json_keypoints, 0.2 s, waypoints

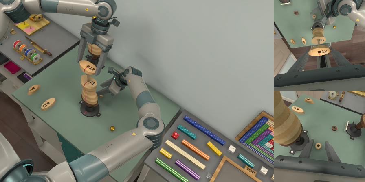R 659 24 58, -18 58 -80, 95 30 0, 48. L 559 9 349, -37 0 -93, 1 -100 0, 91. Base. Camera 51 -503 1199, 52 27 -81, 60 -79 13
{"right": {"points": [680.1, -45.1, 153.1, 625.9, 14.0, 57.5, 691.1, 34.4, 57.6]}, "left": {"points": [604.2, 8.4, 460.0, 559.9, -46.7, 348.4, 559.1, 63.8, 348.8]}, "base": [0.0, 0.0, 0.000]}

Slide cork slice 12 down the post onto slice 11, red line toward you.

{"right": {"points": [680.1, -45.0, 153.1, 625.9, 14.0, 57.4, 691.2, 34.4, 57.5]}, "left": {"points": [604.7, 7.7, 443.0, 560.1, -41.7, 331.4, 559.9, 57.9, 331.8]}, "base": [-0.1, -0.1, 0.000]}
